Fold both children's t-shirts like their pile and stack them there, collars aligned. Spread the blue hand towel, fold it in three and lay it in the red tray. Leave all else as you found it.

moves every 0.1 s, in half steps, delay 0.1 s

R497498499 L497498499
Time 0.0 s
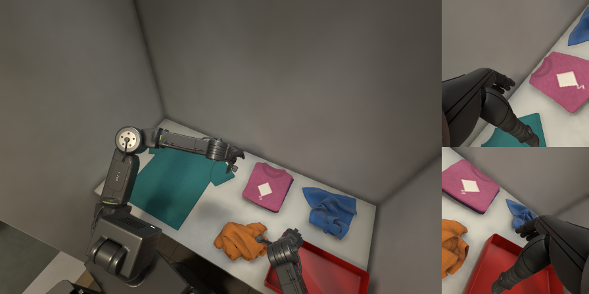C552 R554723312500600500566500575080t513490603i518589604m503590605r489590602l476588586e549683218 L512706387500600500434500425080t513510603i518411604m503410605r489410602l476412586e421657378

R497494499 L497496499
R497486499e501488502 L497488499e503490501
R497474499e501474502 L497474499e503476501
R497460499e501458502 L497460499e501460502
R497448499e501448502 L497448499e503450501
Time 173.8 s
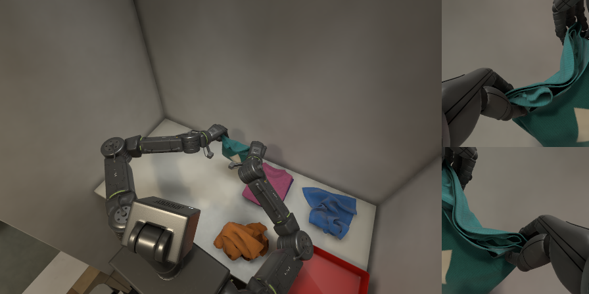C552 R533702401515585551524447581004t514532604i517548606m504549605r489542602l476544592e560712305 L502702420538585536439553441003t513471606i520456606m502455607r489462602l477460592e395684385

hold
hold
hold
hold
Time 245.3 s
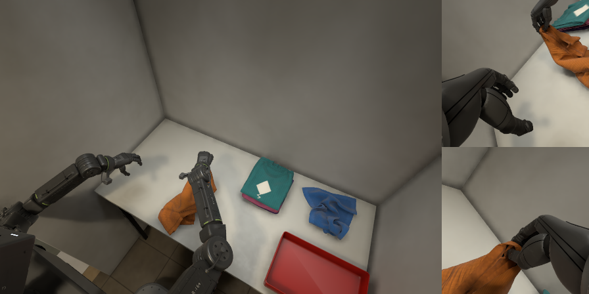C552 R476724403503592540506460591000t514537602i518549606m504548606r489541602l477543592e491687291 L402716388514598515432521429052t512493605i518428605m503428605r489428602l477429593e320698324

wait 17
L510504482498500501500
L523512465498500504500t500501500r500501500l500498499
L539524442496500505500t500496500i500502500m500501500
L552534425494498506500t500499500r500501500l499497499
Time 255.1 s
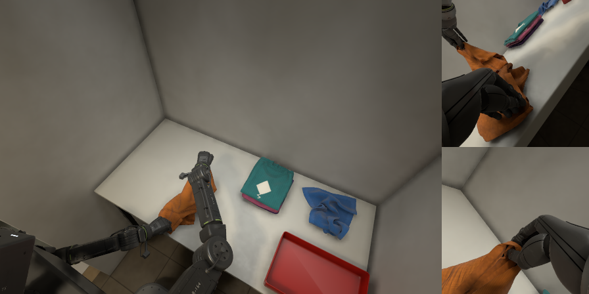C552 R477724403503591540506460591000t514537602i518549606m504548606r489541602l477543592e491687291 L439764338522595519428530438000t512454603i520459605m503461605r489462602l477460592e340722294

L492460505498500501500
L489456509
L484452512498500504500
L483450515498500504500t501509502i499500500m501497500r500496500l500496500
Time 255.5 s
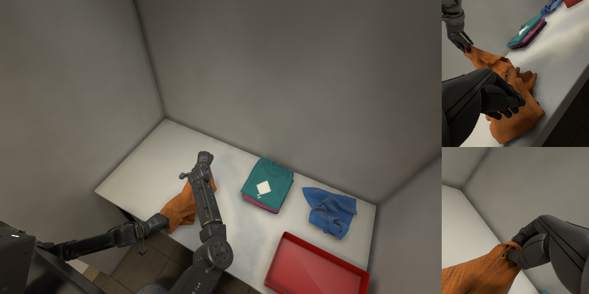C552 R477724403503591540506460591000t514537602i518549606m504548606r489541602l477543592e491687291 L437757340522596519428529437000t512454603i519459605m503462605r489462602l477460592e338721298

L485454514498500504500
L487462513t500508502i499500500
L493476507498500501500m500498501
Lt499507501i500501500
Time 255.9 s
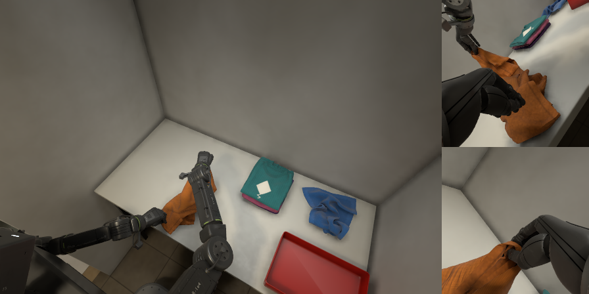C552 R477724403503591540506460591000t514537602i518549606m504548606r489541602l477543592e491687291 L435750342520596517427527437000t512457603i519457606m503460604r489458602l477457591e336719302

L499496498i501500500
Lt499508501
Lt498506501
Lt498505501
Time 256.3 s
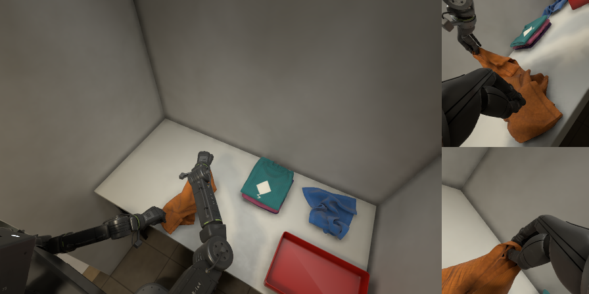C552 R477724403503591540506460591000t514537602i518549606m504548606r489541602l477543592e491687291 L434749343520597517427526437000t512458602i520458606m503461604r489458602l477456592e335718303

Lt498504501
Lt498504500i501500500
Lm499498501
Lt497503500
Lt497504501i500499500m499497501l500499500
L501500494500496500500t497508501i501496501m499494501r500497500l500497500
L501502490500494500500t497513502i501492502m499491502r500494500l500495500
L502504485500492500500t497519502i501486503m499488502r500488500l500493500
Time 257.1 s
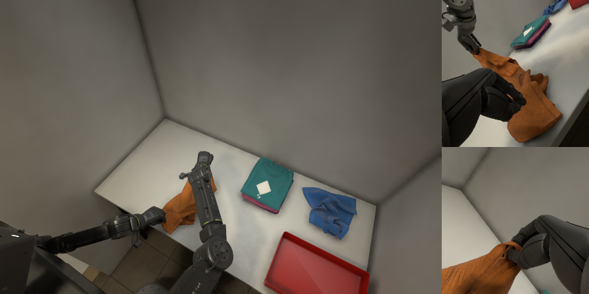C552 R477724403503591540506460591000t514537602i518549606m504548606r489541602l477543592e491687291 L434749342520597517427526436000t512459600i521458605m503460604r489457602l477455591e335718303

L500510481500490500500t498512502i499492501m500492501r500493500l500494500
L502514480502490499500t500511501i499491500m501490500r500492500l501492500
L503518482502492499500t501504501i499497499m501495500r500497500l500494500
L502522485502494499500t502507501i499493499m501492500r500492500l500491500
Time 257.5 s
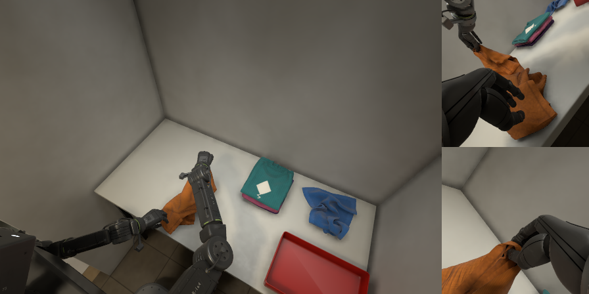C552 R477724403503591540506460591000t514537602i518549606m504548606r489541602l477543592e491687291 L435751340519596518431526433016t509476603i521446607m502448606r489447602l477447592e337720298

L501524487502494499500t502502501i498498499m501497500r500497500l499495500
L503528489503494498500t501505501i498495499m500494500r500494500l500493500
L504530491t501503500m500497499l500496500
L503534493503498498500m500497499l500497500
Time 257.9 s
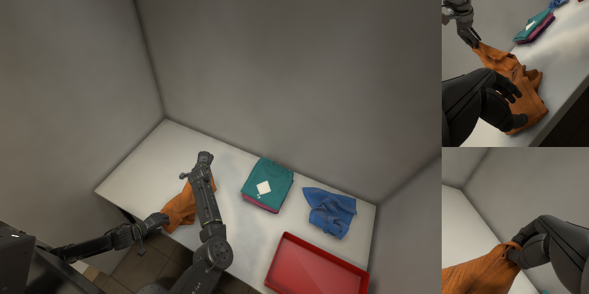C552 R477724403503591540506460591000t514537602i518549606m504548606r489541602l477543592e491687291 L435755338519596520434528430028t511481604i519441606m503441606r489441602l477439592e338721293

L504538495503500498500t501501500
L505544497503500498500i499500499m500499500
L503544498503500498500t501500501
L502536496
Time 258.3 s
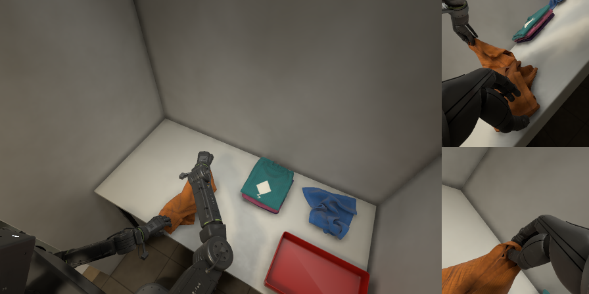C552 R477724403503591540506460591000t514537602i518549606m504548606r489541602l477543592e491687291 L436761337520595522435530430033t512484604i518438606m503438605r489438602l477436592e339722290

L501526497
L501514497502500499500t500499500
hold
L499502498
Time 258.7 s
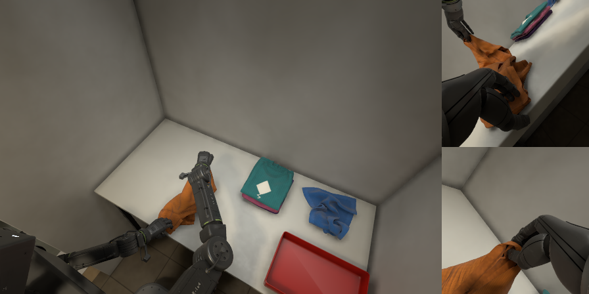C552 R477724403503591540506460591000t514537602i518549606m504548606r489541602l477543592e491687291 L436767337521595523435531431033t513484605i517438605m503438605r489438602l477436592e340723288

hold
hold
hold
Lt500499500i500499500r500504500l500504500
L498500497498500501500t500493499i500502500m500501500r500505500l500505500e496498509
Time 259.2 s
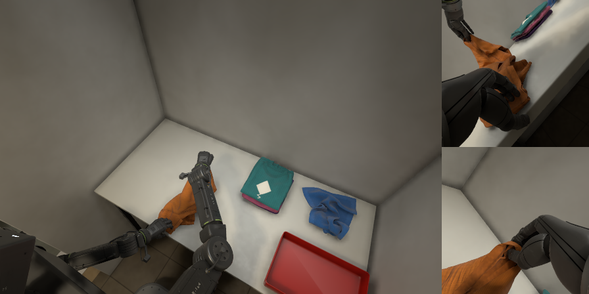C552 R477724403503591540506460591000t514537602i518549606m504548606r489541602l477543592e491687291 L436767337521595523435532431033t513483605i517438605m503438605r489438602l477436592e340723287

L497500495t500498500i500501500m500502500r500502500l500502500e495496508
L496500493500500500500t500501500i500504500m500505500r500505500l500505500e495496503
L495502492t500501500i500504500
L495502492502500499500t500501500i500506500m500505500r500506500l500505500
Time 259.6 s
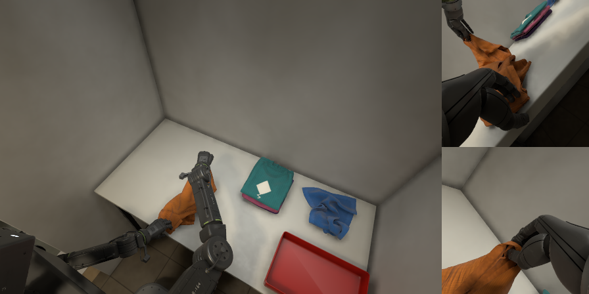C552 R477724403503591540506460591000t514537602i518549606m504548606r489541602l477543592e491687291 L436767337521595523435531431028t513482604i517441605m503441605r489443603l477442592e340722288

L495502492502500496500i500504500m500505500l500504500
L495500492506500494500i500504500m500505500r500505500l500505500
L493502493509500492500i500504500m500505500
L493502493514500489500i500504500m500505500r500504500l500504500
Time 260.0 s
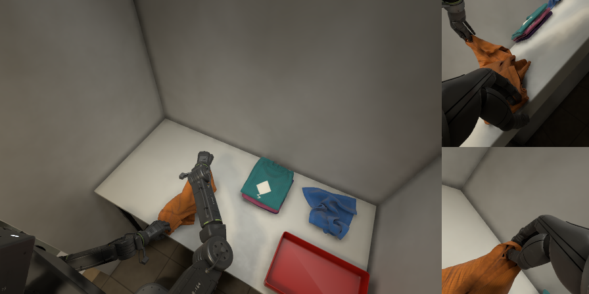C552 R477724403503591540506460591000t514537602i518549606m504548606r489541602l477543592e491687291 L435767336523594524436533431024t513482604i517445605m503446605r489448603l477447592e339722286

L493502493517500485500i500504500m500505500
L494504490517500485500i500504500m500505500r500505500l500505500
L494504490511500488500i500505500m500506500r500506499l500505500
Li500505500m500506499r500506499l501505500
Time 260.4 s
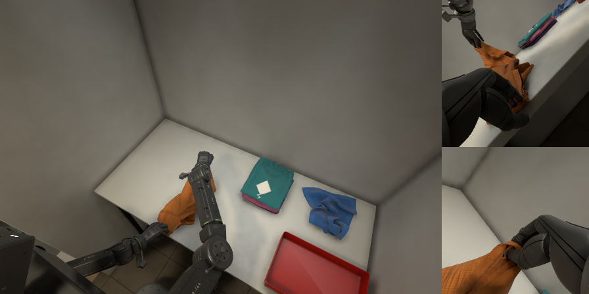C552 R477724403503591540506460591000t514537602i518549606m504548606r489541602l477543592e491687291 L434768335531589533439545435019t513482604i517450605m503451606r489454603l476452592e338722279

Li500505500m500502499r500506500l501505500
Li500506500r500505500l500505500
Li500506499l500504500
Li500507498r501502499
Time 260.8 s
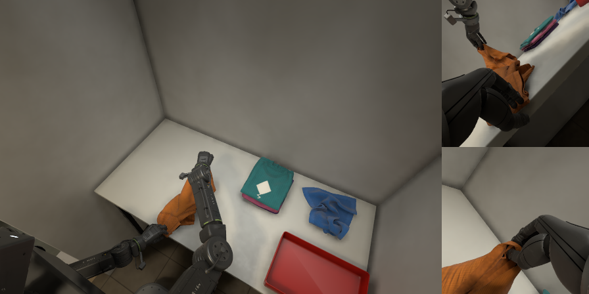C552 R477724403503591540506460591000t514537602i518549606m504548606r489541602l477543592e491687291 L434767335533588535440548436016t513482604i518455606m503452606r489459603l476459592e339722275

Lt500492499i500505498m501502499r501502499l501500500
Lt501485497i499508497m501504498r501503499
Lt500491500i500502499m500505500l500501500
Ll500501500
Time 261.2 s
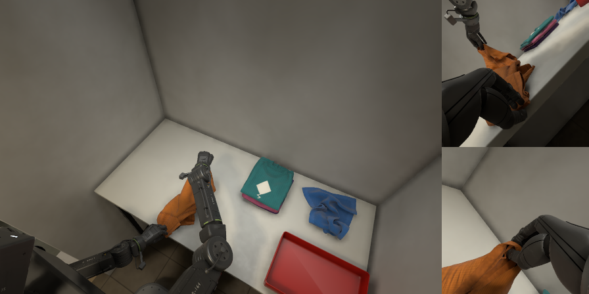C552 R477724403503591540506460591000t514537602i518549606m504548606r489541602l477543592e491687291 L434767335533588535440548436004t513473603i518456606m504455604r489460603l477459592e339722275

Lt500498502m500504501
Lt500495500i500501500m501500500
Lt500493500
Lt500493500
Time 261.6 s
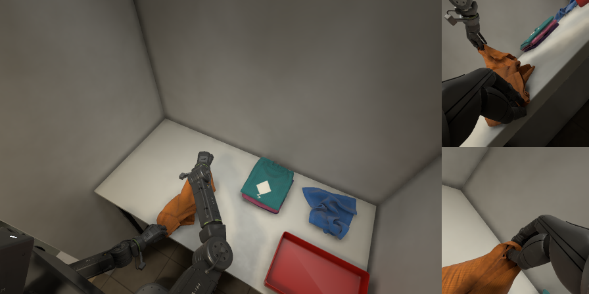C552 R477724403503591540506460591000t514537602i518549606m504548606r489541602l477543592e491687291 L434767334533588535440548436002t513470605i518456606m504455606r489461602l477460592e339721275

Lt500493500m499501500
Lt500492499m499501500
Lt500491498i499504499
Lt501487496i499507498m500503499
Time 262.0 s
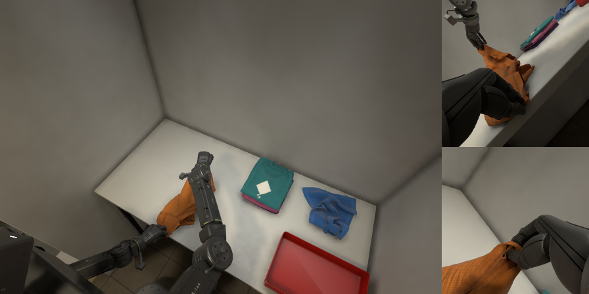C552 R477724403503591540506460591000t514537602i518549606m504548606r489541602l477543592e491687291 L434767334533588535440548436000t512467606i518455606m503454606r489461602l477460592e339721275

Li499508497
Lm501504498
L497504499500500500500r500501500
L494500494507500493500t501493498i500503499m500501499r500497500l499496500
L491496489511500488500t501496498i500502499m500502499r500496500l500497499
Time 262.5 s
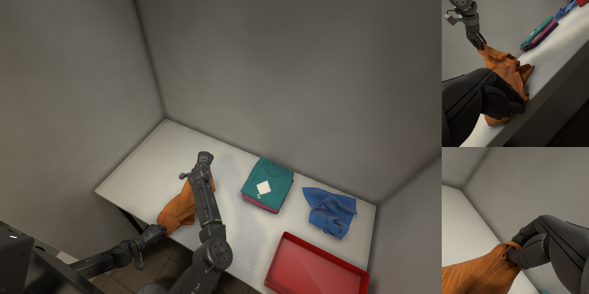C552 R477724403503591540506460591000t514537602i518549606m504548606r489541602l477543592e491687291 L434767334533588535440548436000t512466606i518455606m503454606r489461603l477460592e338721275

L495494492t501505499i500492501m500496500r500490500l499487501
L500494496502500499500t500501499i500500499m500501500r500496500l499495500
L504498502493498507500t500506499i499495499m500495500r500493500l500494500
L503506505487498513500t500502500i500500499m500499500r500498500
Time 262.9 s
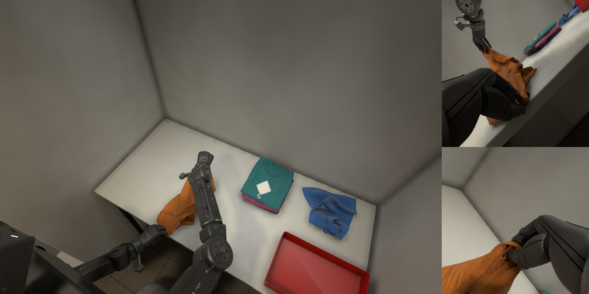C552 R477724403503591540506460591000t514537602i518549606m504548606r489541602l477543592e491687291 L433766333537585539442553438004t513468605i518451606m503452606r489453603l476451592e340721268

L503510505485500514500t500507500i500494500m500494500r500493500l501494500
L503510501487502513500t500502500i500498500m500498500r500497500l501496500
L500506496494502506500t500504500i500496500m500496500r500496500l500495500
L497502492502500499500t500499500i500501500m500501500r500501500l500500499e498500501
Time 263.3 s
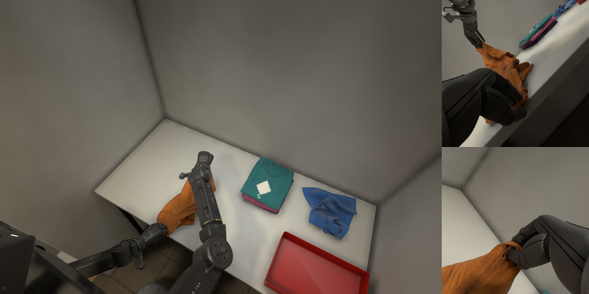C552 R477724403503591540506460591000t514537602i518549606m504548606r489541602l477543592e491687291 L433768334530590532439544434012t512473604i518448605m503448605r489448603l477447592e338722277

L496502493505500497500l500501500e499500487
L497502495504500495500t500497500i500504500m500503500r500504500l500503500e500500486
Lt500497499i500502499m500501499r500506500l500506500e500500493
L498500497500500500500t501491497i500505498m500503498r500506499l500506500
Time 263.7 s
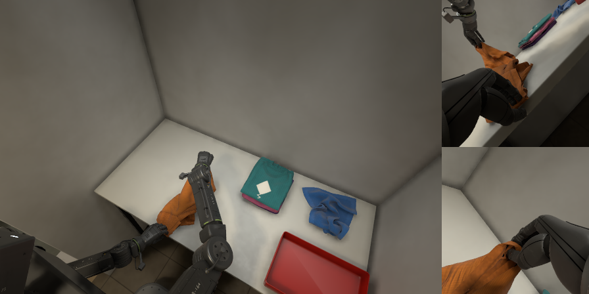C552 R477724403503591540506460591000t514537602i518549606m504548606r489541602l477543592e491687291 L433768334531589533439545435012t512472605i518449606m503448606r489449603l477447592e337721276

Lt500496500i500506500m500506500r500505499l500503500
L499498498t500499501i500504500m500504500r500506499l500505500
Lt500500501i500505500m500504500r500505500l500505500
Lt500497501i500506500m500506500r501505500l500505500
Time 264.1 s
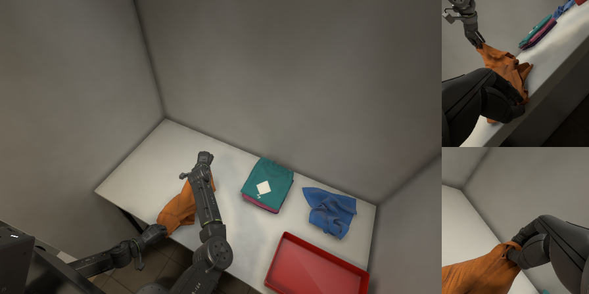C552 R477724403503591540506460591000t514537602i518549606m504548606r489541602l477543592e491687291 L433768333531589533439545435003t513468604i518452606m503451606r489455602l476453592e337721276

Lt500496500i500506499r501505500l501505500
Lt500495500i500507498m500506499
Lt500492499i499507498m500501499
hold
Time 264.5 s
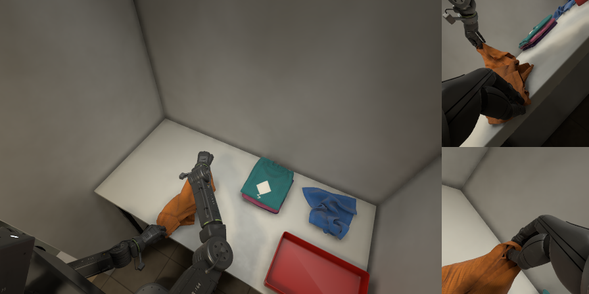C552 R477724403503591540506460591000t514537602i518549606m504548606r489541602l477543592e491687291 L433767333531589533439546435001t513468605i518456606m503453606r490459603l477459592e337721277

Lt501489496i499505498m501505498
Lt502481492i499510496m501508497
Lt503473487i498514494m501510496
hold
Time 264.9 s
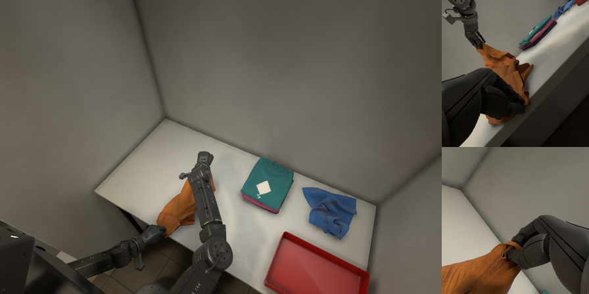C552 R477724403503591540506460591000t514537602i518549606m504548606r489541602l477543592e491687291 L433767333531589533439545435000t512466606i518457606m503454606r490460603l477460592e337721277

Lt504475489
L499504498
Li496508496m500509496
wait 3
L499502498
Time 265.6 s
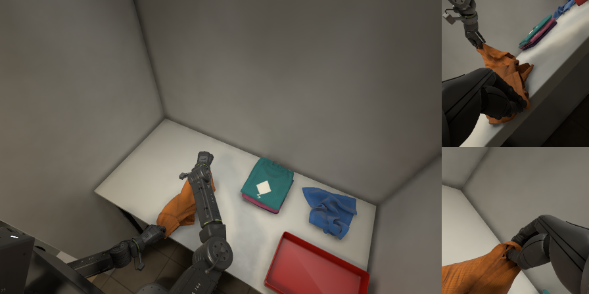C552 R477724403503591540506460591000t514537602i518549606m504548606r489541602l477543592e491687291 L433767333531589533439545435000t510463605i521463604m504454606r490461603l477460592e337721277

L499498498
L500490500m500510496
L498482501498500501500
L498476501
L498472501498500501500
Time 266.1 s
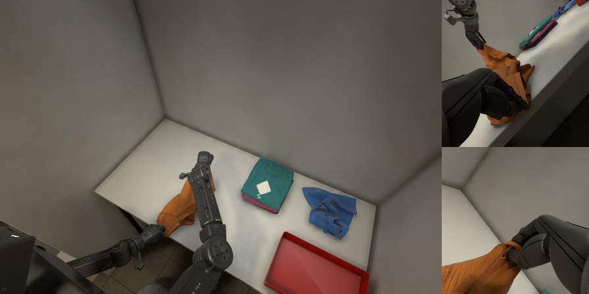C552 R477724403503591540506460591000t514537602i518549606m504548606r489541602l477543592e491687291 L433765334530589533439545435000t509462604i520464603m502454606r490461602l477460592e336721278

L497468502497500502500
L495462508496500505500
L492458514494502506500
L490456518494502506500
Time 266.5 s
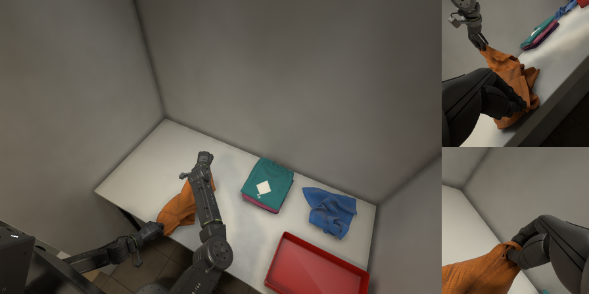C552 R477724403503591540506460591000t514537602i518549606m504548606r489541602l477543592e491687291 L432760335529591531438542434000t509462604i520464603m502454606r490461602l477460592e334720281

L490460518494502506500
L492466514496502505500
L495478508
L498488501498502501500
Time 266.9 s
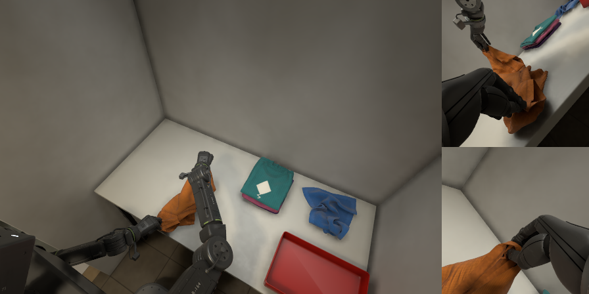C552 R476724403503591540506460591000t514537602i518549606m504548606r489541602l477543592e491687291 L430753338526592528436538433000t509462604i520464603m502454606r490462602l477460592e331719289

hold
hold
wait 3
L496490505500498500500
L490478514498496501500
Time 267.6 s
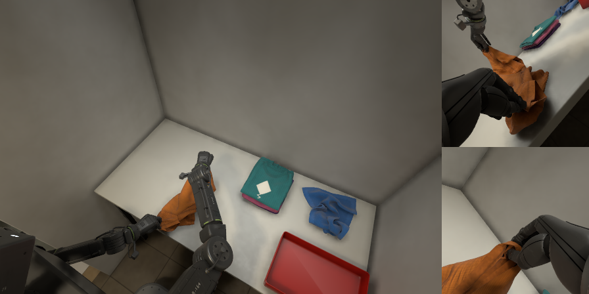C552 R477724403503591540506460591000t514537602i518549606m504548606r489541602l477543592e491687291 L430753338526593527435537434000t509462604i520464603m502454606r490462602l477460592e331719290

L479464527497492502500
L471456537496488505500
L467456542494486506500
L464462544494486506500e489486540
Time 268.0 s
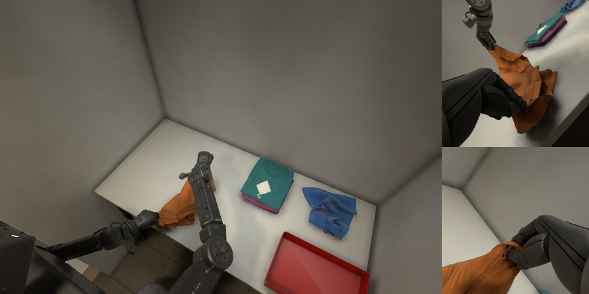C552 R477724403503591540506460591000t514537602i518549606m504548606r489541602l477543592e491687291 L427748342524593526438536430000t509462604i520464603m502454606r490462602l477460592e329718293

L463474547494486506500
L462486549494484506500
L460496553493482504500
L458500554493480504500
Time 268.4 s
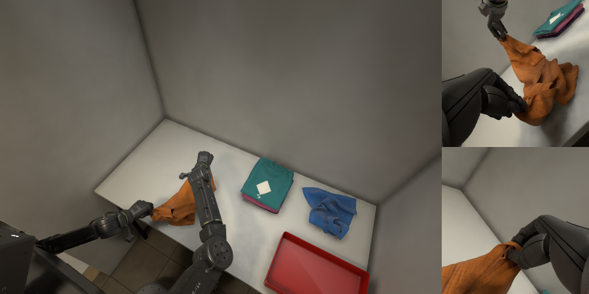C552 R477724403503591540506460591000t514537602i518549606m504548606r489541602l477543592e491687291 L421743350519595525443531424000t509462604i520464603m502454606r490462602l477460592e327715299

L458502554493480504500t506477490
L458504554494478506500
L460508553494478506500
L460514549493478504500m502511495
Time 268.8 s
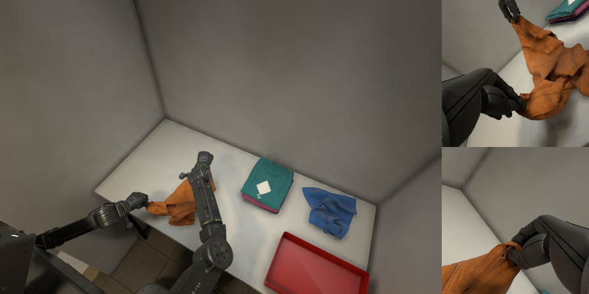C552 R476724403503591540506460591000t514537602i518549606m504548606r489541602l477543592e491687291 L414743360513597522451526417000t511458603i520465603m502454607r490462602l477460592e326714302

L462524545493478504500
L463532542490478504500
L470534535493482504500e507500512
L476530526495486503500e506500510
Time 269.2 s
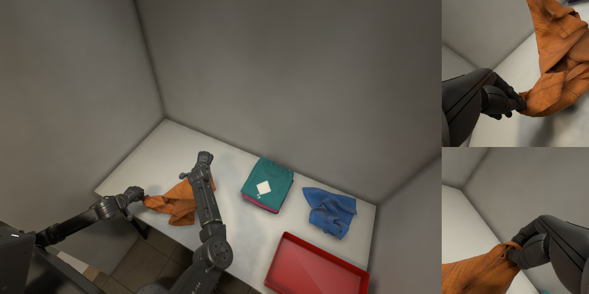C552 R476724403503591540506460591000t514537602i518549606m504548606r489541602l477543592e491687291 L407747368508598519462521410000t511458603i520464603m503454607r490462602l477460592e327714304

L488518515497492502500
hold
hold
hold
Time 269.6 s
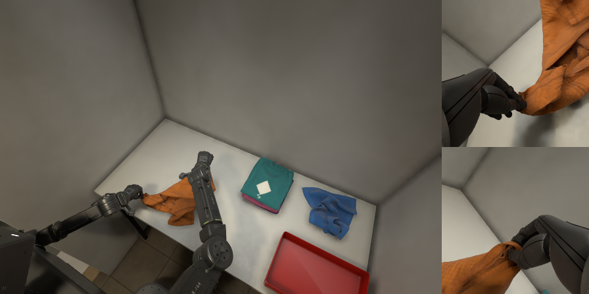C552 R476724403503592540506460591000t514537602i518549606m504548606r489541602l477543592e491687291 L404751372506598516468517407000t511458603i520464603m503454607r490462602l477460592e327714305

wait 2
R506520499503502501500
R512542497504504500500
R517562497507506500500
R518566496507506500500m500492497
